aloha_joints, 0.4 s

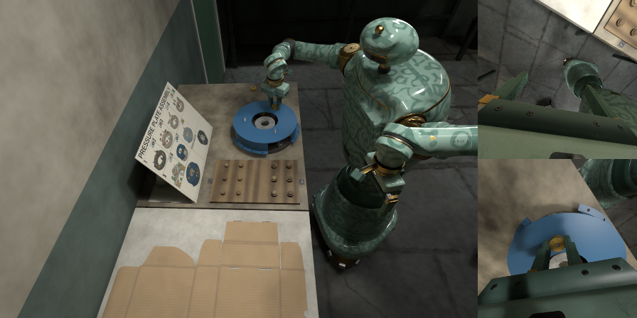R joints 86 53 -62 125 -142 137 151, 423 -227 85, 0 0 -100, -73 68 0, 27. L joints 43 136 -14 134 164 -96 50, 284 379 220, 0 0 -100, 0 -100 0, 110. Torso joints 237. Base. Camera 661 785 925, -3 -66 -75, -99 14 -8
[0.754, 2.382, -0.238, 2.332, 2.864, -1.676, 0.873, 1.00, 1.501, 0.926, -1.088, 2.186, -2.473, 2.394, 2.631, 0.25, 0.237, 0.000, 0.000, 0.000]

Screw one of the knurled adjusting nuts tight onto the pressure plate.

[0.754, 2.381, -0.239, 2.332, 2.864, -1.676, 0.873, 1.00, 1.506, 0.926, -1.091, 2.183, -2.471, 2.394, 2.620, 0.35, 0.237, 0.000, 0.000, 0.000]
